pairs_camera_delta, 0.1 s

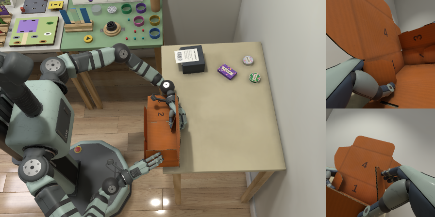R -50 207 1327, 55 -34 76, 69 -33 -64, 81, tips 13 -13 102, 18 90 104, 3 89 105, -10 90 102. L 57 87 1467, -11 99 13, -66 -17 73, 27, tips 20 -22 103, 17 -62 105, 4 -62 105, -10 -56 102. Base. Camera 2155, -5 -47 -88

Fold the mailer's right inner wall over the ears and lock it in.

R: position x=+5 y=-7 z=+5 rotation rx=-8.8 ry=-5.4 rz=-1.8 thumb thumb_x=-1 thumb_y=+3 thumb_z=+1 index index_x=+0 index_y=+1 index_z=+0 middle middle_x=+0 middle_y=+0 middle_z=+0 ring ring_x=+0 ring_y=+0 ring_z=+0 | L: position x=-1 y=+3 z=+5 rotation rx=+0.4 ry=+0.1 rz=+0.1 grip=+7 thumb thumb_x=-8 thumb_y=+8 thumb_z=+1 index index_x=+0 index_y=+1 index_z=+0 middle middle_x=+0 middle_y=+0 middle_z=+0 ring ring_x=+0 ring_y=+0 ring_z=+0 | base forward=+0 left=+0 turn_left=+0.0
